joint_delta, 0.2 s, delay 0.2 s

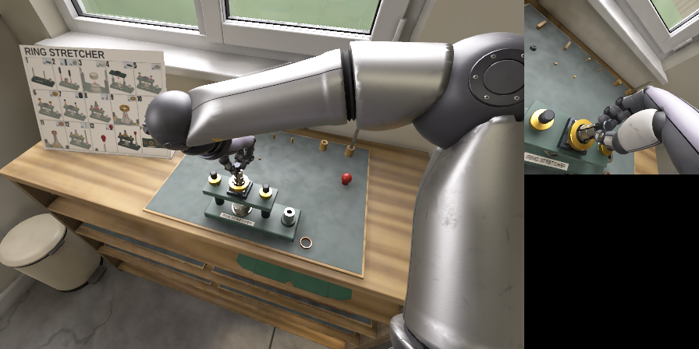R joints 137 18 61 106 99 92 -57, 465 -38 985, 2 -3 -100, 64 -76 3, 8, tips 12 29 105, 20 48 106, 5 49 105, -9 36 47. Torso joints 667. Base. Head -12 49. Camera 127 -17 1338, 65 -14 -75, -21 -98 0

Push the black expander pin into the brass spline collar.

R500500500500500500500492t500503499i499497499m501498499r500500501 B500500500
